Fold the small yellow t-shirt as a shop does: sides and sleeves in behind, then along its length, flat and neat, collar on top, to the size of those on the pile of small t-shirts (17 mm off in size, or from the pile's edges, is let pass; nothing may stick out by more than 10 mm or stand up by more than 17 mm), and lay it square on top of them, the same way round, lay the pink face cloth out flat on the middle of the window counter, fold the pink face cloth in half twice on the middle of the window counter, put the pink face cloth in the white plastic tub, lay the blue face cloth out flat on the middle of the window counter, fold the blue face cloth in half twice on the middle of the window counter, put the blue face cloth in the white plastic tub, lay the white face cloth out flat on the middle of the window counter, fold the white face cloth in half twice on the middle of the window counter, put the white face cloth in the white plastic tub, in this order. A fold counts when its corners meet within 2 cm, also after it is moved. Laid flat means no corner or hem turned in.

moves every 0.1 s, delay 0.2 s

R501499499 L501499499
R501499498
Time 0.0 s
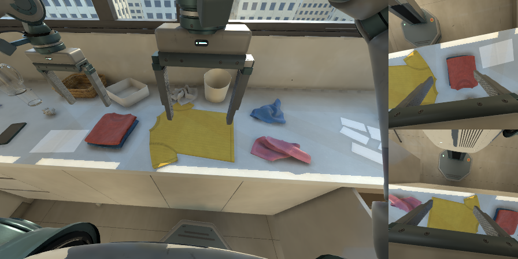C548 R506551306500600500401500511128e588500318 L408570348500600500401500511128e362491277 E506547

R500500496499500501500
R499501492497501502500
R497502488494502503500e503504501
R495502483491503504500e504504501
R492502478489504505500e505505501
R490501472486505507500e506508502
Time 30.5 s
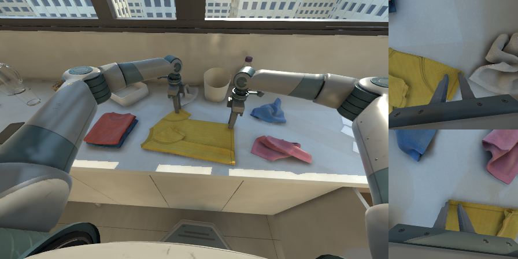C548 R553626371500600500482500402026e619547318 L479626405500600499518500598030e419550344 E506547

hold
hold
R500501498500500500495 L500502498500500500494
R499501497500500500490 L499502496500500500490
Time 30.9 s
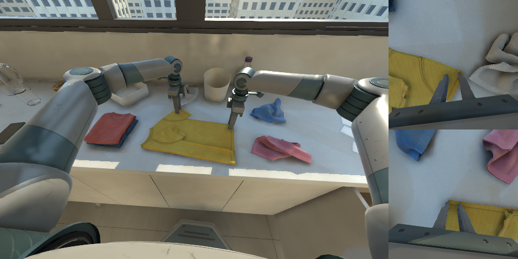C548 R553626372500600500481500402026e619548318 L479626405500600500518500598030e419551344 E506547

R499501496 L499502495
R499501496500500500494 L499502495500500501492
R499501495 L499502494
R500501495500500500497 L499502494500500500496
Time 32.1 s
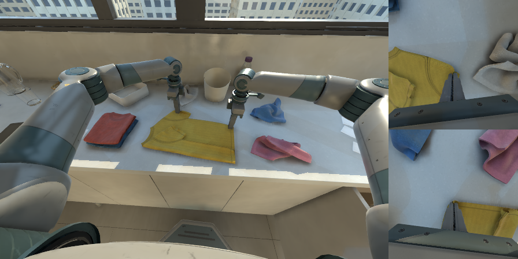C548 R552626369499600500481500402002e620548317 L479626402500600500519500598003e417551344 E506547

hold
R500498498500500499500 L499494497500500500500
R500495498501500499500e497501502 L499487497501500500500e499491500
R499492497502500499500e501493499 L499479495502500500500
R499490496503500500500 L499475494503500500500
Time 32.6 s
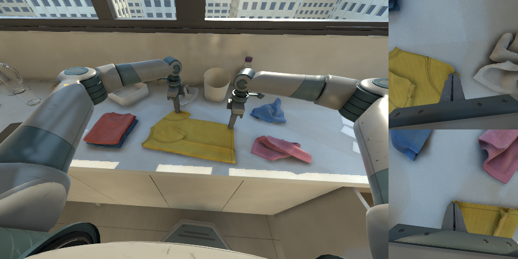C548 R553626369500600500481500402002e620548317 L479626402500600500519500598002e416551343 E506547

R499489495504500500500 L498473490503500499500
R499488495504500499500 L498471488504500499500
R499488494504500499500 L497471484504500499500
R499489493504500499500 L496471480504500499500
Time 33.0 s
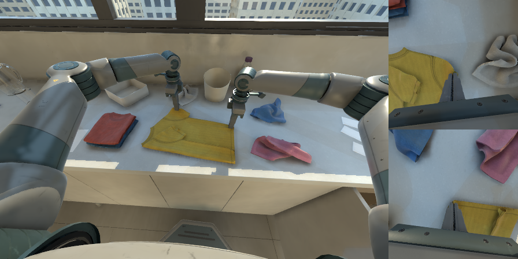C548 R552624368500600504481504402002e621545316 L478618400501600504519496598002e413546342 E506547

R499489491504500499500 L495471475504500499500e481483492
R498489489505500499500 L495473470504500499500e479482490
R498490487505500499500 L494475465504500499500
R498492485505500499500 L493479461504500499500
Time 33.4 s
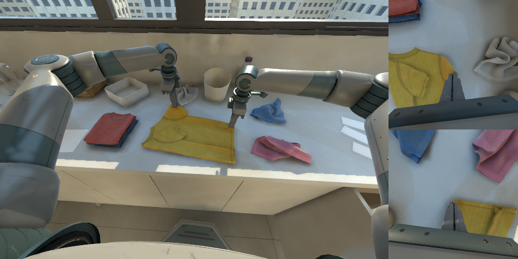C548 R552620366502600509481509402002e622543315 L477608393502600509519490598002e406541339 E506547

R497493484505500499500 L492483457504500499500
R497495484505500499500 L492488455505500499500
R497497484505500499500 L492494453505500499500
R497498484505500499500 L492499454505500499500
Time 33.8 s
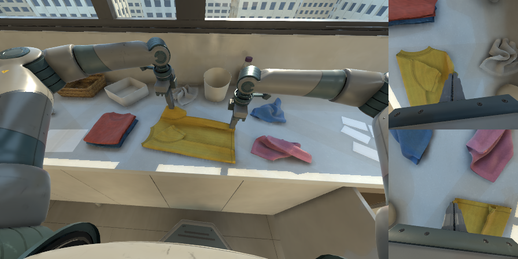C548 R551617361503599515482515403002e624541314 L475601380503599515518484597002e396535335 E506547

R497500484505500499500 L492504455504500500500
R498502484505500499500e503499498 L492509457504500500500e481502489
R498504485505500499500e502501499 L493514460504500499500
R498505487505500499500e503503499 L494518465504500499500
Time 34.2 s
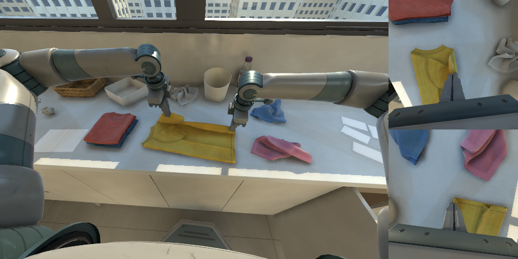C548 R550617356504598521482521404002e626540313 L472601365504598522518478596002e388535330 E506547

R498506489505500499500e501504500 L495520469504500499500
R498507490504500499500e502504500 L496522474504500499500
R499507492504500500500 L497523478504500499500
R499507493504500500500 L498523483504500499500
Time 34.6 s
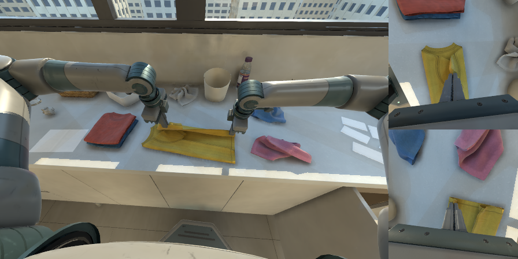C548 R549619352505596526482527405002e627541312 L470608354505596527518473595002e383537327 E506547

R500508495504500499500 L498523487
R500507496503500499500 L499522491503500500500
R500506498503500499500 L499520494503500500500
R500505498503500500500 L500516496503500500500
